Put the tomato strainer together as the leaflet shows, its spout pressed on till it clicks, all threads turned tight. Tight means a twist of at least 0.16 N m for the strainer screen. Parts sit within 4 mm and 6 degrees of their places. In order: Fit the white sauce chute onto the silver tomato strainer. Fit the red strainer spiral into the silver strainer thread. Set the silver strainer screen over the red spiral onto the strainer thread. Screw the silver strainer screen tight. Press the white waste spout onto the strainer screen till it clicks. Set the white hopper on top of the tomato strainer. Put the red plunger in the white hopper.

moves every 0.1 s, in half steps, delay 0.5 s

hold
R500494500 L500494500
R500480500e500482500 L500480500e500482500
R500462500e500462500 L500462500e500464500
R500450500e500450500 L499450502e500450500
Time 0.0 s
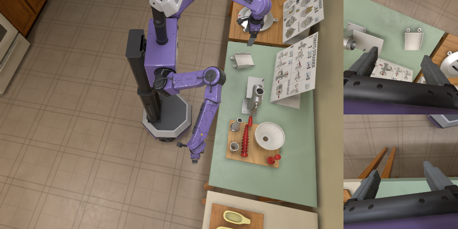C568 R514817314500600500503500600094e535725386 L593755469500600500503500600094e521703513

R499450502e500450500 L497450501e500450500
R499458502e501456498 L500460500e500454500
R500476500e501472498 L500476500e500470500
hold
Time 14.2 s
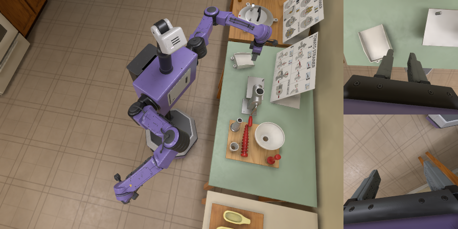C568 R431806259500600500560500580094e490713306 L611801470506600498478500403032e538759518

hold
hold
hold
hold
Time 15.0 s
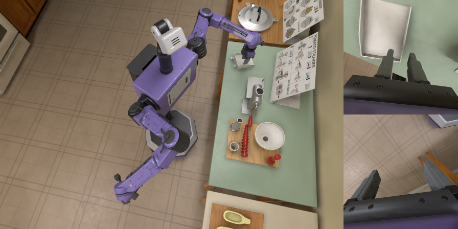C568 R431806259500600500560500580094e490713306 L606824480500600500516500401032e533761519

L498548496e506508497
L500542500e504506498
L500534500e504508498
L500520500501500498500
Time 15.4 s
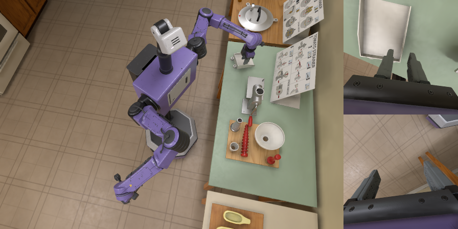C568 R431806259500600500560500580094e490713306 L606827479500600500516500401032e533762519

hold
hold
hold
L500500500500500500468
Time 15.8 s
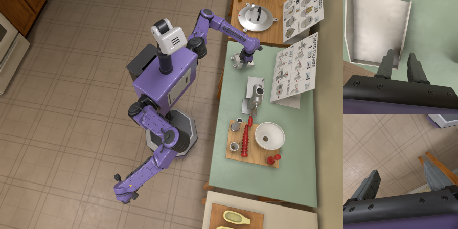C568 R432806259500600500560500580094e490713306 L606835478500600500516500401032e534763518

hold
hold
hold
hold
hold
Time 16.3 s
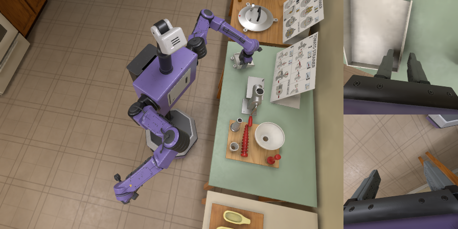C568 R431806259500600500560500580094e490713306 L606836478500600500516500401032e534764518

L501470498
L503442499500496500500
L507434495500480500500
L511446493500460500500
L518456489500444500500
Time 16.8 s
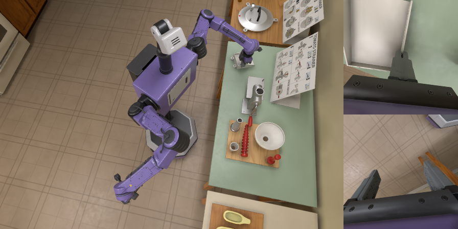C568 R431806259500600500560500580094e490713306 L606836478500600500516500401002e534764518

L523460488500436500500
L523464488499434502500
L523464488500434500500
L523464488500432500500
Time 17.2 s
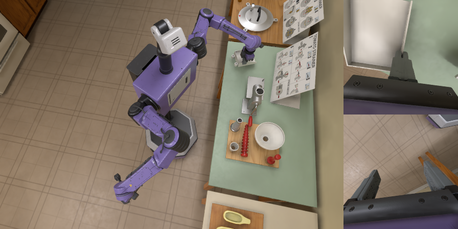C568 R431806259500600500560500580094e490713306 L607826477500600500528500404002e534761519

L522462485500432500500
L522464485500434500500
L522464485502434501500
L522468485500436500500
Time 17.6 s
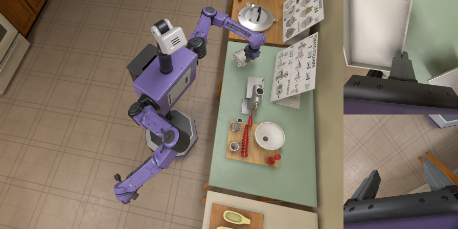C568 R432806259500600500560500580094e490713306 L611819475500600500565500424002e539758518

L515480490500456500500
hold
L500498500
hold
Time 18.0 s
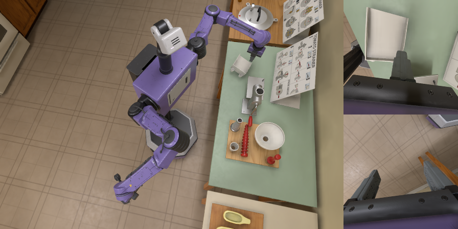C568 R431806259500600500560500580094e490713306 L615812472500600500591500459000e544754517

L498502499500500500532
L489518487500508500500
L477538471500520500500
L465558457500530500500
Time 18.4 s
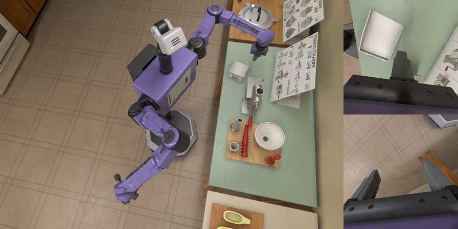C568 R431806259500600500560500580094e490713306 L617809471500600500597500478000e546753516

L459566451500532500500
L464566459500528500500
L475560472498520499500
L487556486498510499500
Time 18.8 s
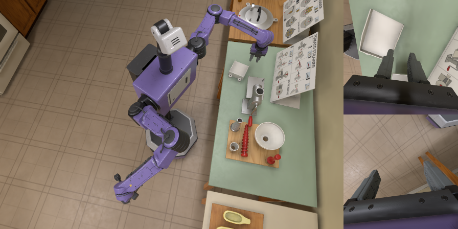C568 R431806259500600500560500580094e490713306 L615812469500600500596500472032e546754516

L496554495
L500550500
L500546500
L500532500
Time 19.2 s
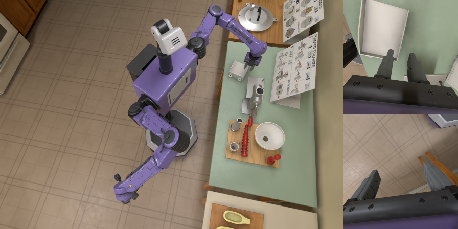C568 R431806259500600500560500580094e490713306 L609825461500600500590500456032e547754515

hold
hold
hold
L500498500500500500468
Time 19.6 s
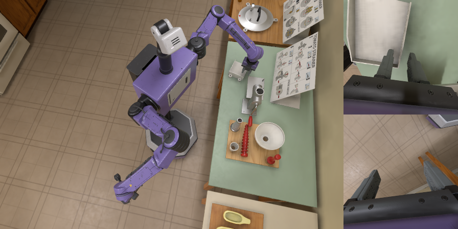C568 R431806259500600500560500580094e490713306 L609834460500600500589500454032e549754514

hold
L500500500
hold
hold
hold
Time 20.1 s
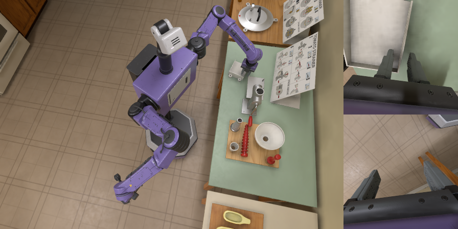C568 R431806259500600500560500580094e490713306 L608836460500600500589500454032e550754514

L500470500
L497442501500498500500
L494428499500482500500
L487436499502462501500
L484442500502446501500
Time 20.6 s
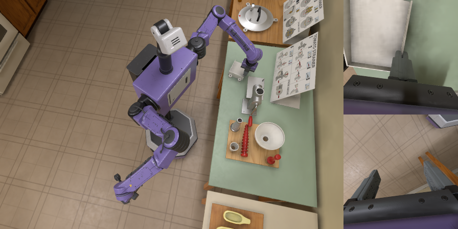C568 R431806259500600500560500580094e490713306 L608836460500600500589500454002e550754514

L481446501500438500500
L481446501500434500500
L479446500500434500500
L480446498501434503500
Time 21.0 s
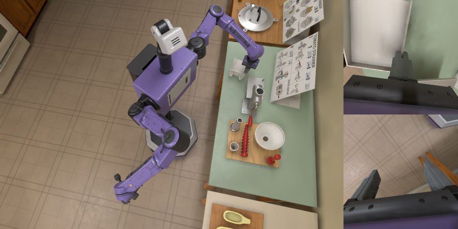C568 R431806259500600500560500580094e490713306 L607825460500600500593499464002e546754516

L483446497499434502500
L491446492500434500500
L500448488500434500500
L517464478502434501500
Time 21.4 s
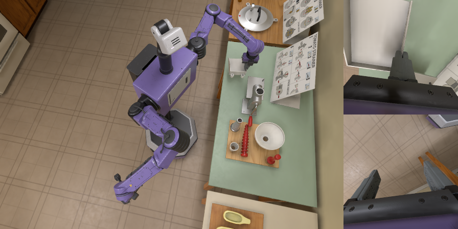C568 R432806259500600500560500580094e490713306 L604815461501600500600499506002e542753517

L534482473501434503500
L546492471500434500500
L552494474500434500500
L554494478501434498500
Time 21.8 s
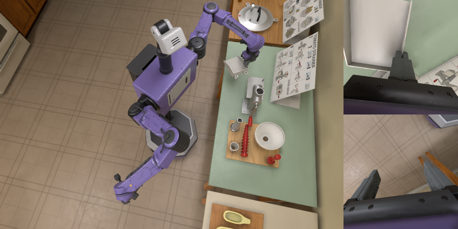C568 R431806259500600500560500580094e490713306 L602804459501600500588499547002e541751518

L553496480500436500500
L548502477499442497500
L539508472498450499500
L525520464500468500500
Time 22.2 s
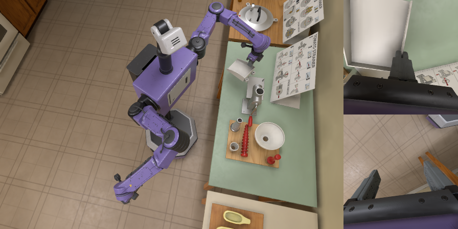C568 R432806259500600500560500580094e490713306 L609802454500600501560500580002e550749514

L512528459
L503522470
hold
L499500497
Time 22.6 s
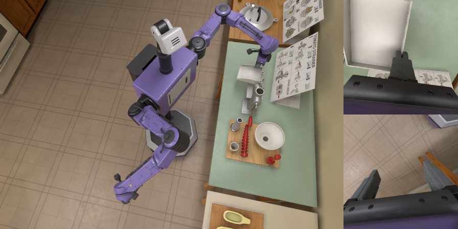C568 R431806259500600500560500580094e490713306 L618802450500600500525500597002e559748509

hold
hold
L500502500
L499506497499502497500
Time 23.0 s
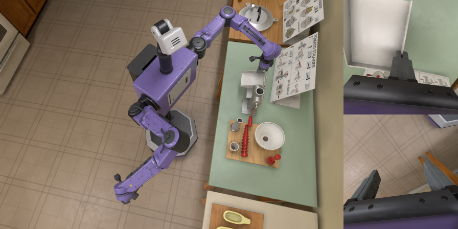C568 R432806259500600500560500580094e490713306 L620806444499600501519499598002e564749506

L498510499
L498510499
L499510502
L500512500
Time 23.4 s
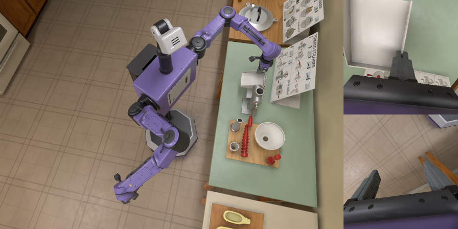C568 R431806259500600500560500580094e490713306 L620806444499600501519500598002e564749506

L500512500
L500512500
L500510500
L500510500
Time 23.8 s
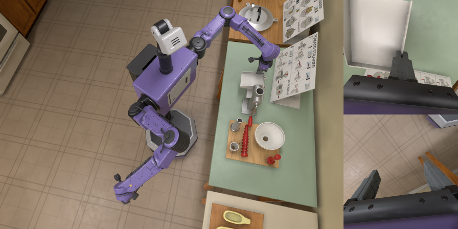C568 R431806259500600500560500580094e490713306 L620808444501600500520500598002e563749506

L500510500
L500512500
L500512500
L500512500
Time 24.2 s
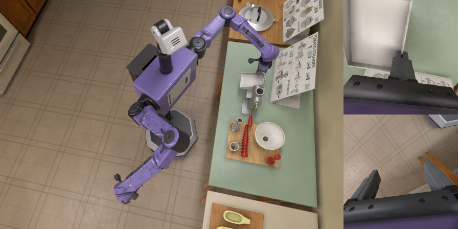C568 R431806259500600500560500580094e490713306 L620810444501600500520500598002e563749506

L500508500
hold
hold
hold
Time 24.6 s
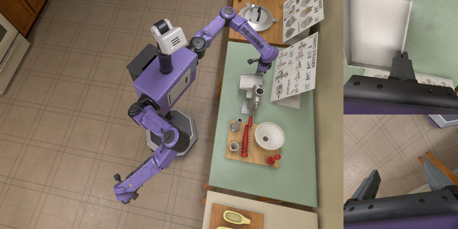C568 R431806259500600500560500580094e490713306 L620813444501600500520500598002e564749506

L500500500500500500520
hold
hold
hold
hold
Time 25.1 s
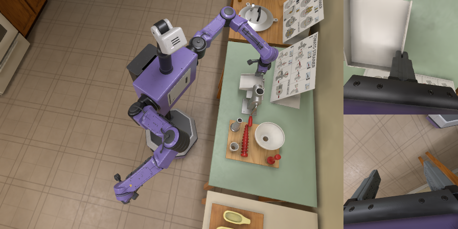C568 R431806259500600500560500580094e490713306 L620814444500600500520500598002e564749505

hold
L498470499
L498438496
L494412478500510500500
L486404455499520497500
L478402430499534497500
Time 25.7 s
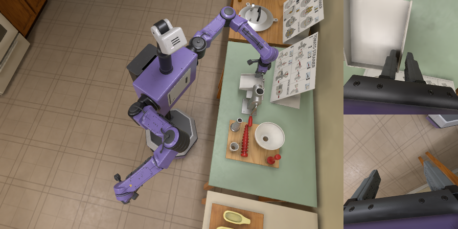C568 R431806259500600500560500580094e490713306 L620814444500600500520500598022e564749505

L473408413500542496500
L468422394500546496500
L465438383501546494500
L462456377502548497500
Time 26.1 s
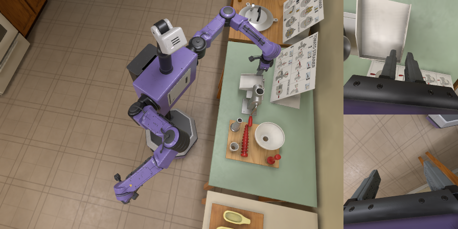C568 R431806259500600500560500580094e490713306 L619800440501600500526500597022e565748505

L460470372502548497500e560488410
L460482369501548494500e555496407
L458490368501546494500
L458496368501546494500
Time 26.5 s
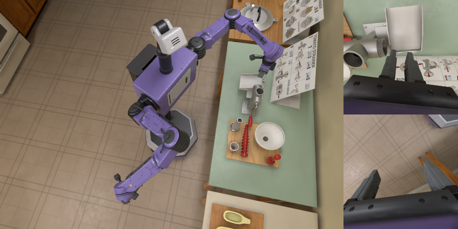C568 R431806259500600500560500580094e490713306 L613784422504600499552498586022e574746495

L460500369501546494500e535496386
L460506369501546494500e527506380
L460512369503548495522
L460526372503548495500
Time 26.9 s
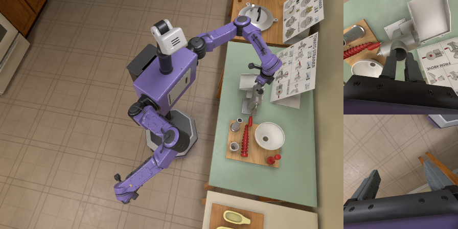C568 R432806259500600500560500580094e490713307 L606780397508600499576495565022e585744478

L462542377503546495500e499530384
L470570400502546492500
L480598426502546492500
L492618457504544493500e489580466
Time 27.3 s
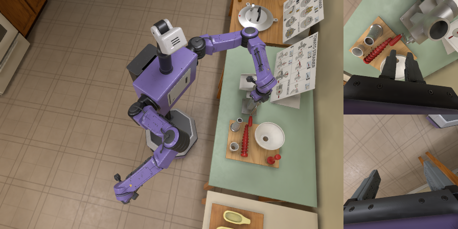C568 R431806259500600500560500580094e490713306 L598780372511599499592491539031e590744455

L502620476503542495500e488582484
L509606489503536495500e489572496
L512582495503528495500e491552504
L509550500502516497500
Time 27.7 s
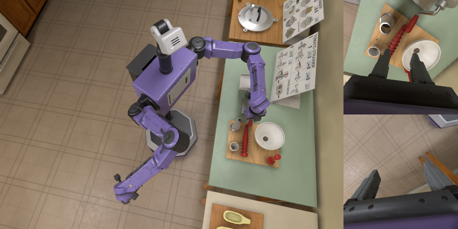C568 R431806259500600500560500580094e490713306 L592792352514599498599486509044e590751436

hold
hold
hold
hold
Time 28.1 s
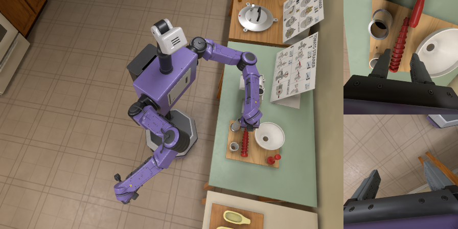C568 R432806259500600500560500580094e490713306 L592812348516599497597483485044e587764433

hold
L501512489500500500506
L502524480
L503538483
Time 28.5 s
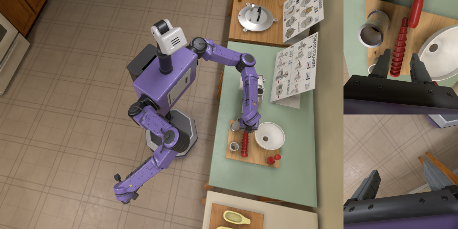C568 R431806259500600500560500580094e490713306 L593814348517599497597483482044e587766434

L506544490
L508546498e492528502
L507548499
L507548499
L508546498
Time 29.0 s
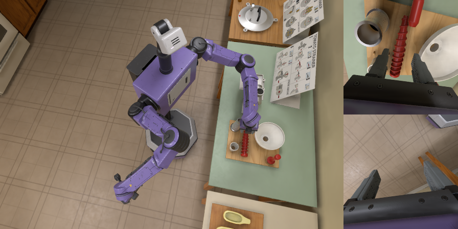C568 R431806259500600500560500580094e490713306 L593817346517599497597483482050e586767431

L508544498
L507542499e491522500
L507538499
L504534500
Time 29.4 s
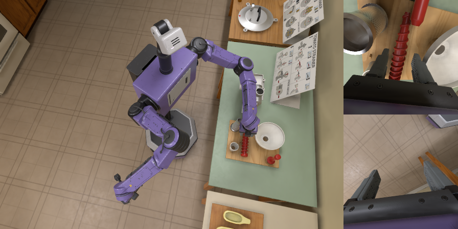C568 R431806259500600500560500580094e490713306 L595826345517599497597483482050e585772431

L503522499
hold
L500502500
hold
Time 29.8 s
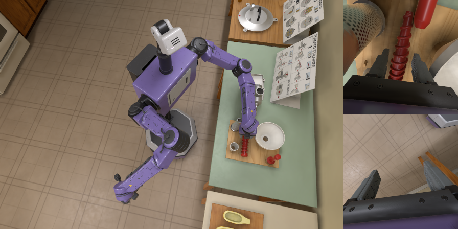C568 R431806259500600500560500580094e490713306 L596835345517599497597483482050e583775430

L502500501500500500460
L502500501500500500460
L500500500500500500460
L500500500500500500490
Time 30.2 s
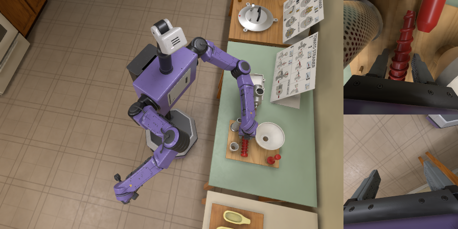C568 R431806259500600500560500580094e490713306 L597838345517598497597483482050e583776430

L500500500500500500490
L500500500500500500490
hold
hold
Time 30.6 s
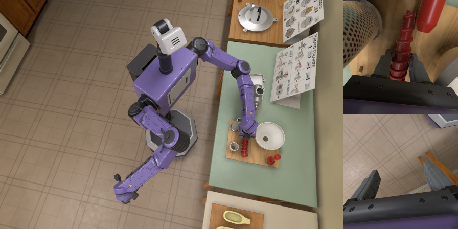C568 R431806259500600500560500580094e490713306 L597838345517598497597483482040e583776430

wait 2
L495492481500500504500
L491486463501500510500
L489478450502500513500e484492447
L489470450500500512500e484490447
L490452460501500507500e489482462
L492430473e499470474
L493410489e509462489
L486400504e517456507
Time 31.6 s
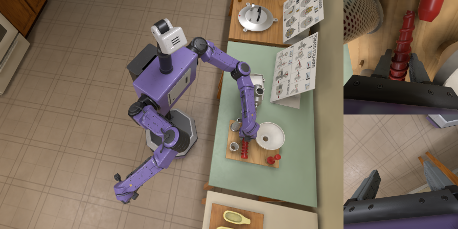C568 R432806259500600500560500580094e490713306 L596836340512599498598488482040e581775424

L476394530e527454534
L465390554500502500500e533450551
L459390571501500498500e534444561
L458390577501500498500e530438561
